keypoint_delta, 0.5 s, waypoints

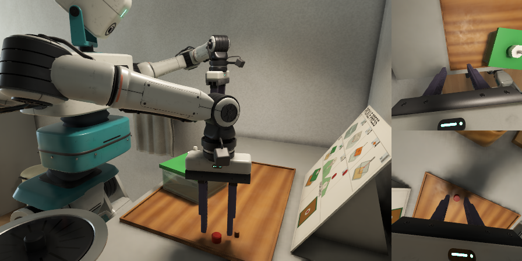R 46 347 478, 0 100 0, -98 0 17, 44. L 83 196 947, 0 100 0, -41 0 -91, 64. Base. Camera 390, 0 26 97, 100 0 0

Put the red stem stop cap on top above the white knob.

R500523500500500500500500500 L500500500500500500500500500
